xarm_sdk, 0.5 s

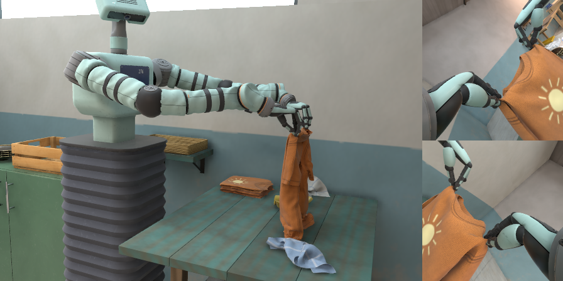R 693 -18 1152, 41 21 -89, 78 42 46, 0, tips 11 38 104, 19 42 105, 3 37 104. L 693 161 1153, 41 -22 -89, -78 41 -47, 0, tips 12 -35 105, 19 -44 106, 4 -34 103. Base. Camera 945 -1257 1324, -40 90 -16, 91 41 3
right.set_servo_cartesian([693.4, -17.8, 1152.1, 152.5, 0.2, 118.0])
right.set_gripper_position(0)
right.move_thumb(10.9, 38.3, 103.7)
right.move_index(18.6, 42.0, 105.5)
right.move_middle(3.5, 36.6, 104.3)
left.set_servo_cartesian([693.1, 160.6, 1153.3, -152.3, -0.1, -118.0])
left.set_gripper_position(0)
left.move_thumb(11.6, -35.3, 105.3)
left.move_index(19.1, -43.5, 106.0)
left.move_middle(3.9, -33.5, 103.2)
base.move(0.0, 0.0, 0.0)

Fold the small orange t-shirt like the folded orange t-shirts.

right.set_servo_cartesian([638.0, -18.0, 1092.7, 156.2, 0.3, 118.0])
right.move_thumb(18.3, 74.1, 79.5)
right.move_index(13.8, 15.7, 89.0)
right.move_middle(5.1, 25.3, 96.4)
left.set_servo_cartesian([638.4, 161.0, 1094.1, -156.2, -0.1, -117.9])
left.move_thumb(18.3, -77.1, 79.1)
left.move_index(13.4, -13.3, 87.8)
left.move_middle(5.0, -24.7, 96.9)
base.move(0.0, -0.1, 0.0)
